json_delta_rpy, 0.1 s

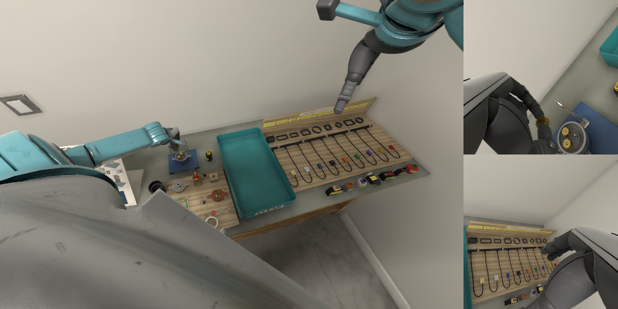R 458 22 577, 0 0 -100, 100 0 0, 96, tips 15 -12 123, 21 106 124, 4 106 125. L 380 533 160, 4 3 -100, -80 -59 -4, 3, tips 18 -33 106, 19 -59 108, 7 -44 65. Base. Camera 75 41 780, 51 33 -79, 55 -84 0

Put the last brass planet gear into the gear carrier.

{"left": {"position": {"x": 1.9, "y": 1.5, "z": -16.6}, "rotation": {"roll": -0.1, "pitch": 0.0, "yaw": -0.5}, "grip": 0.00}}
